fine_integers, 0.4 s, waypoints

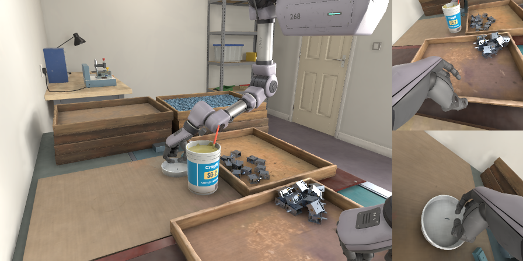R 379 -332 25, 0 0 -100, 81 -58 0, 2, tips 16 34 108, 22 59 109, 5 44 74, -11 40 66, -27 37 60. L 440 334 106, -39 13 -91, -17 96 21, 31, tips 15 -15 124, 23 -78 126, 5 -43 74, -11 -40 66, -27 -37 60. Base. Camera 934 411 476, -63 -71 -33, -75 66 0
37906,-33225,2487,27914,14345,-37,238,1559,3400,10843,2195,5886,10945,500,4389,7408,-1134,4050,6610,-2699,3737,5978,43958,33378,10598,2985,-27283,-2452,3126,1484,-1455,12422,2330,-7814,12570,500,-4347,7440,-1131,-4012,6604,-2700,-3739,5956,0,0,0

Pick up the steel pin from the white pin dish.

38304,-32776,887,27995,14233,89,185,1549,3393,10843,2200,5860,11012,500,4375,7425,-1128,4030,6543,-2668,3744,5965,43907,33334,10627,2983,-27277,-2437,3117,1477,-1465,12423,2336,-7781,12570,500,-4346,7467,-1116,-3975,6641,-2668,-3745,5964,-5,-2,0
